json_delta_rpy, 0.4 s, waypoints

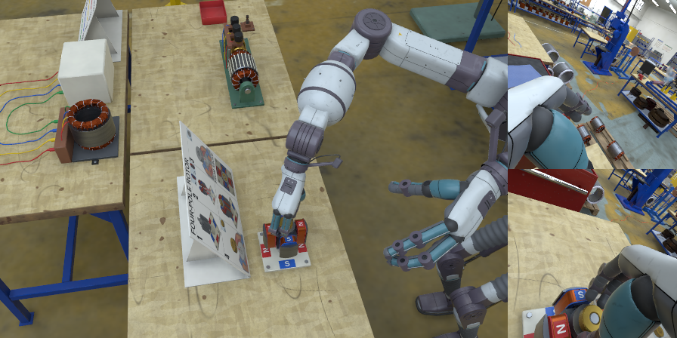R 796 30 155, 0 -2 -100, 57 82 -2, 44, tips 21 26 153, 33 91 154, 9 90 154. L 668 324 576, 81 -27 -52, -30 -95 3, 119, tips 21 14 152, 30 -130 154, 6 -130 154. Base. Camera 963 770 1267, -6 -65 -76, -100 10 0

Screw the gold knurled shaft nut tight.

{"right": {"position": {"x": 1.3, "y": 0.1, "z": -1.4}, "rotation": {"roll": 1.0, "pitch": 0.7, "yaw": 33.4}, "thumb": {"thumb_x": -0.1, "thumb_y": -0.1, "thumb_z": 0.0}, "index": {"index_x": 0.0, "index_y": -1.0, "index_z": 0.0}, "middle": {"middle_x": -0.5, "middle_y": 0.7, "middle_z": -0.3}}, "left": {"position": {"x": 0.4, "y": 0.0, "z": 0.1}, "thumb": {"thumb_x": -0.1, "thumb_y": 0.0, "thumb_z": 0.0}}, "base": {"forward": -0.1, "left": 0.1, "turn_left": 0.0}}
